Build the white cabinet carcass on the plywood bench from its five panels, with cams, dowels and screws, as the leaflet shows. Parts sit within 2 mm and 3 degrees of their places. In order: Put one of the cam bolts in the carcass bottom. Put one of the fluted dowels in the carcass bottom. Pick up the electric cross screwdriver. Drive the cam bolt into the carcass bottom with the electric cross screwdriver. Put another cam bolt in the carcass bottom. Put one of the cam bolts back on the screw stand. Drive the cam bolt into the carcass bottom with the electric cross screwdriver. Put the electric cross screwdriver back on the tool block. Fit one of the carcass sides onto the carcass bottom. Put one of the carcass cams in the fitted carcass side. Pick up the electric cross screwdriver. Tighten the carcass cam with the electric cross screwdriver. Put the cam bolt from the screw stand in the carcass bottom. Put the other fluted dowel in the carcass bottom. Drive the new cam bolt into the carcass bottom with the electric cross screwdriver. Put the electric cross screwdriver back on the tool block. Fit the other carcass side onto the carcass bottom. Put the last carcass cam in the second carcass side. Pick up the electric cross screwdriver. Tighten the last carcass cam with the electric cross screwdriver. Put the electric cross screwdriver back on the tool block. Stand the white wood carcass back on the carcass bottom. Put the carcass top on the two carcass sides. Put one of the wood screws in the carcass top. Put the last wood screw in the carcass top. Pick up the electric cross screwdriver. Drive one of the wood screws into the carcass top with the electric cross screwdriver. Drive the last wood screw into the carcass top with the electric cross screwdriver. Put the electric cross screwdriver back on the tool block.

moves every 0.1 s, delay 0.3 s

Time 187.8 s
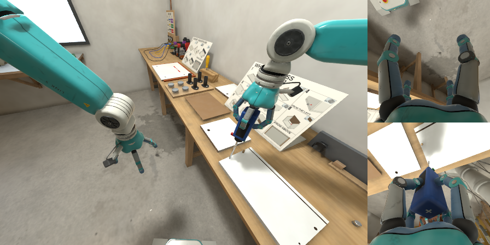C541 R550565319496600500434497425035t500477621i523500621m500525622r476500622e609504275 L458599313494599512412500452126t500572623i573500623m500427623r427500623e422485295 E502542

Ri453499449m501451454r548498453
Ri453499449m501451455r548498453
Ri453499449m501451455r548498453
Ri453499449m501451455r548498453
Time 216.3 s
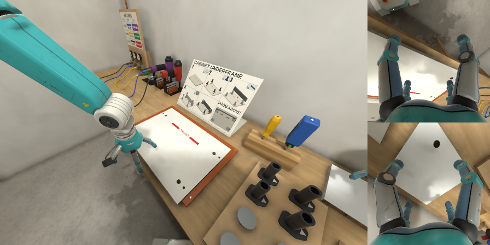C541 R649600281500600500431500573120t500433623i567500623m500566623r433500623e643503223 L457599313494599512412500452126t500572623i573500623m500427623r427500623e422485295 E502542

R500499500
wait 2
Rm500501500
Rt500494498i507500498m500507498r493500498
Rt500480492i521500492m500521492r480500492
Rt500469483i532500483m500532483r468500483
Rt500470479i531500478m500531478r469500478
Rt500481483i520500482m500520482r479500482
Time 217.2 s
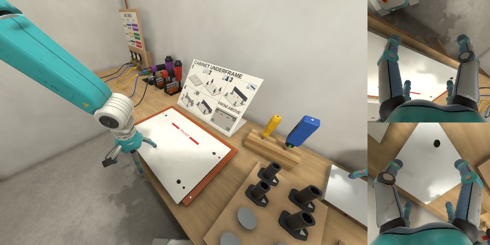C541 R649600282500600500431500573126t500430622i570500622m500570622r430500622e643503223 L457599313494599512412500452126t500572623i573500623m500427623r427500623e422485295 E502542

hold
hold
hold
hold
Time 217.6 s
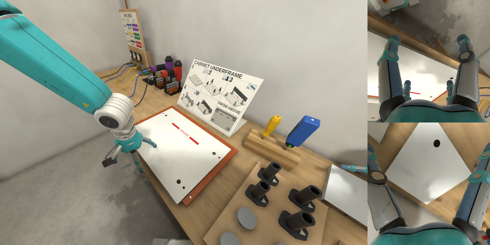C541 R649600282500600500431500573126t500399604i602500602m500601604r398500603e643503223 L457599313494599512412500452126t500572623i573500623m500427623r427500623e422485295 E502542

Rt500495495
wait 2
R500505500
R501512500
R501518499
R502521499
R501523499
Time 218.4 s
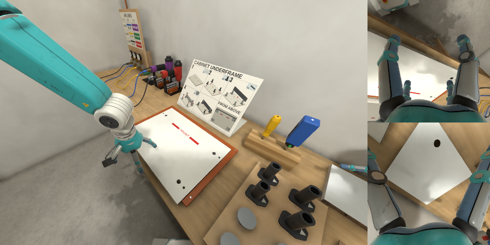C541 R649601282500600500431500573126t500396600i603500601m500602602r396500600e643504224 L457599313494599512412500452126t500572623i573500623m500427623r427500623e422485295 E502542

R501522499500501500500
R501519500
R501516500
R501512499
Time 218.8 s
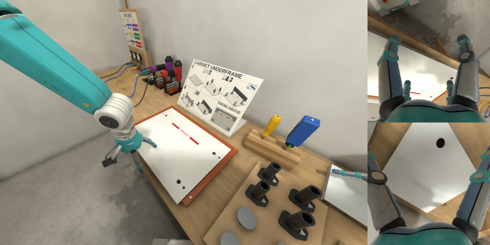C541 R650610282500600500431500573126t500396600i604500601m500602602r396500600e639511226 L457599313494599512412500452126t500572623i573500623m500427623r427500623e422485295 E502542

R500510499
R500509499
R499509499
R500507499
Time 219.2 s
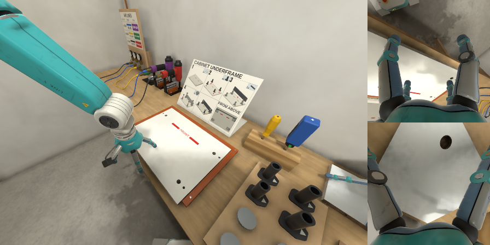C541 R650618282500600500432500573126t500396600i604500601m500602602r396500600e634516230 L457599313494599512412500452126t500572623i573500623m500427623r427500623e422485295 E502542

R500505500
Rm500503496
R500502499i501500498
Rm500503496r498500498
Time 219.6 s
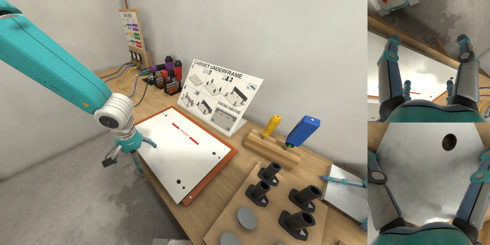C541 R650622282500600500432500573126t500396600i604500600m500603602r396500600e631519232 L457599313494599512412500452126t500572623i573500623m500427623r427500623e422485295 E502542

Rm500504495
Rr498500497
R497502500i501500499m500502497
R495502503m500501498r498500497
R491501508
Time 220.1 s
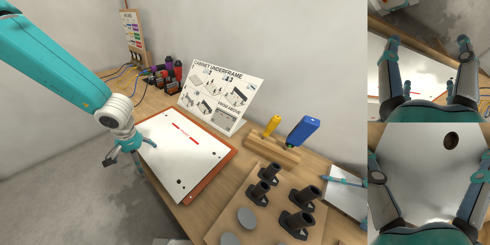C541 R651622282500600500432500573126t500395599i605500599m500604600r396500600e631520232 L457599313494599512412500452126t500572623i573500623m500427623r427500623e422485295 E502542

R487501511500499500500i502500497
R486502512
R488501510i502500497m500503497
R490501508m500503496
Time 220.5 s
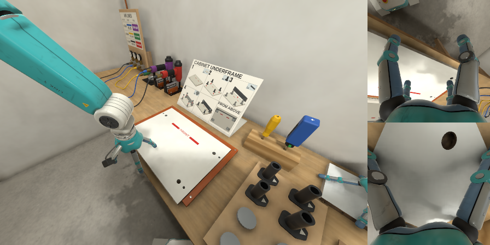C541 R648622285500600500432500573126t500395599i604500600m500603601r395500599e630520233 L457599313494599512412500452126t500572623i573500623m500427623r427500623e422485295 E502542

R491501506
R494501503m500502498
hold
hold
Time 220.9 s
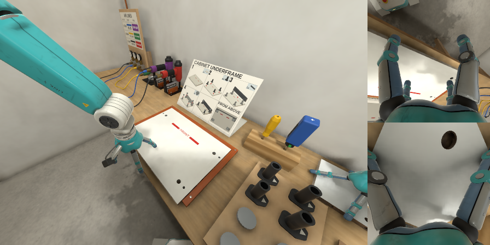C541 R644622288500600500431500573126t500395599i605500599m500604600r395500599e629521236 L457599313494599512412500452126t500572623i573500623m500427623r427500623e422485295 E502542

hold
R498496500
R498490500i502500497
R500481499i502500497r498500497
R501473499i502500498r498500498e517481491
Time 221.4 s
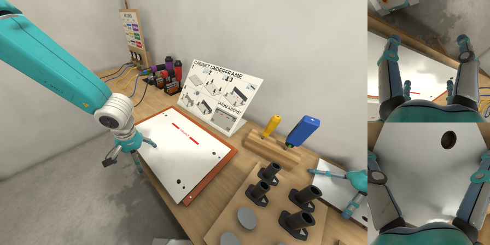C541 R643622289500600500431500573126t500395599i605500599m500602602r395500599e628521236 L457599313494599512412500452126t500572623i573500623m500427623r427500623e422485295 E502542

R500470499i501500498r499500498e518479492
R499472499
R499478499
R500484500i502500498
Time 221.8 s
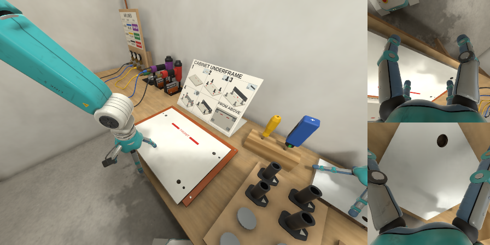C541 R643614289500600500431500573126t500395599i604500600m500604600r396500600e633516233 L457599313494599512412500452126t500572623i573500623m500427623r427500623e422485295 E502542

R500492500
hold
hold
Rm500501499
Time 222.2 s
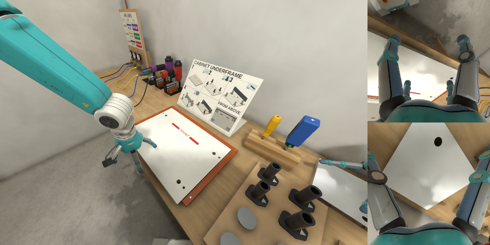C541 R643606289500600500431500573126t500395599i603500601m500604600r398500602e638509230 L457599313494599512412500452126t500572623i573500623m500427623r427500623e422485295 E502542

Rt500504504i497500503m500497503r501500501
Rt500513513i488500512m500488512r511500510
Rt500524520i476500519m500477518r522500517
Rt500526518i474500518m500473519r525500517
Rt500519511i480500512r518500510
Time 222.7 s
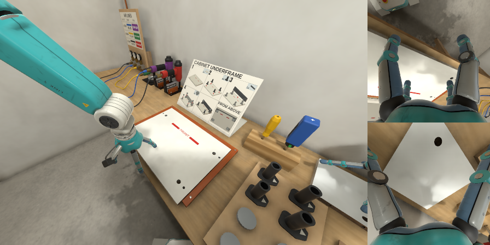C541 R643606289500600500431500573126t500398602i602500603m500601603r399500604e639509230 L457599313494599512412500452126t500572623i573500623m500427623r427500623e422485295 E502542

Rt500508503i490500504m500488506r509500503
hold
hold
L500492499
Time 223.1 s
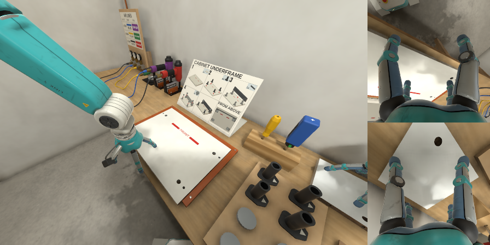C541 R643606289500600500431500573126t500427624i573500624m500576622r428500625e639509230 L457599313494599512412500452126t500572623i573500623m500427623r427500623e422485295 E502542

L500483499
Rr499500500 L500471500
L500463499
L501459499
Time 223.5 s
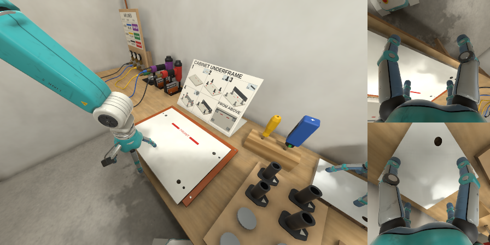C541 R643606289500600500431500573126t500427623i572500623m500573623r428500623e639509230 L457597312494599512412500452126t500572623i573500623m500427623r427500623e422484295 E502542

L501460499
L500469499
L500479499
L500489500
